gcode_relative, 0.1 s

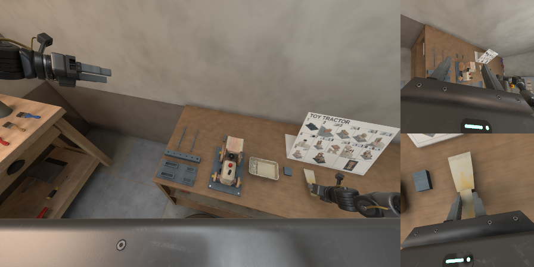R 336 -607 818, 46 -12 -88, -25 -97 0, 25. L 557 315 1334, 44 -75 -50, -43 -66 61, 70. Base. Head 0 55. Camera 122 -1 1623, 57 0 -82, 0 -100 0

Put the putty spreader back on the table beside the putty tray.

T1 G91 G1 X-0.4 Y-1.3 Z-5.1 A0.0 B0.0 C0.0 S13.4
